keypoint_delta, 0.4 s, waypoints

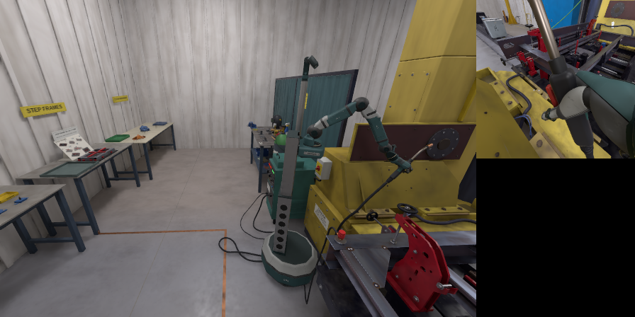R 1200 585 1217, 50 80 34, 44 10 -89, 15, tips 16 25 128, 29 69 124, 5 40 103. Base. Camera 1804, 0 37 93, 100 0 0

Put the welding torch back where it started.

R503494499509501486496497512t499517497i500499500m501491485 B500500500
